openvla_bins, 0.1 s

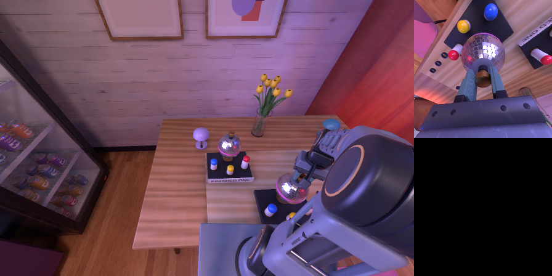R 359 146 579, 0 69 72, -86 -37 35, 28. Base. Camera 776, 0 -68 -73

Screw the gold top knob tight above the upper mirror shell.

128 128 128 128 157 159 0 128 128 128
